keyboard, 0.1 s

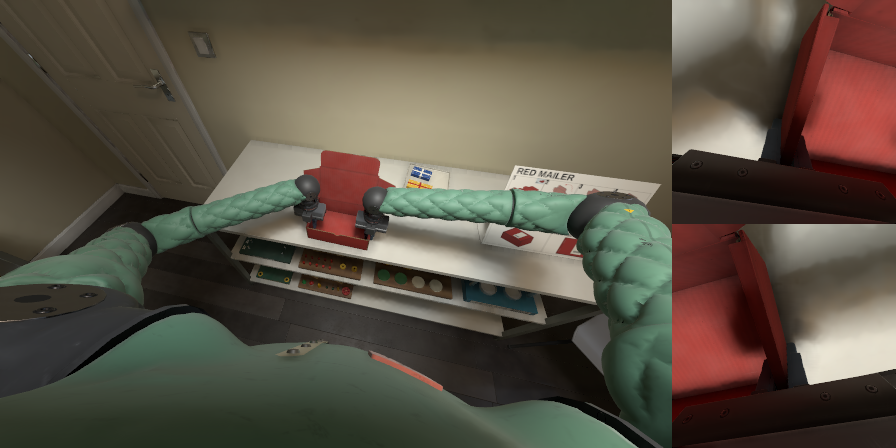R 128 738 467, 1 100 0, 97 -1 -25, 10. L -95 739 522, 0 100 0, 97 0 -24, 9. Base. Head 12 54. Camera 760, 0 81 58, 100 0 0

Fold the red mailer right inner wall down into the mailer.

R> a1 w1 z16 L> z17
